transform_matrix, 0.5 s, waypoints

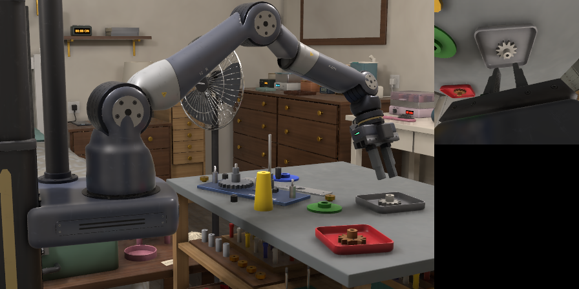R 701 0 82, 11 -41 -91, 96 27 0, 30. Base. Camera -138 -1289 389, 30 94 -16, 95 -30 -1
matrix: -0.242 0.964 0.113 0.701 0.873 0.267 -0.408 0.000 -0.424 0.000 -0.906 0.082; gripper: 0.030
base: 0.000 0.000 0.000

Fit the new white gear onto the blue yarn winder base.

matrix: -0.253 0.960 0.119 0.708 0.869 0.280 -0.408 0.007 -0.426 0.000 -0.905 0.071
